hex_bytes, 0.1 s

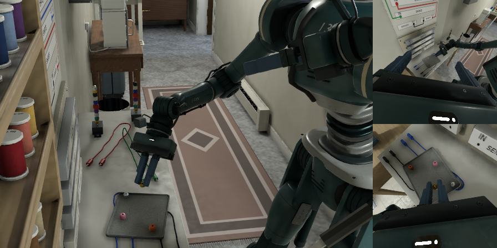R -104 651 1016, -28 74 -62, -91 0 41, 14. L 148 233 731, -68 43 60, 69 9 72, 110. Base. Camera 719, 1 43 90, 100 -2 0

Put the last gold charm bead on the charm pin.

7B28867027A17FE867E89800800800800800800000800800800
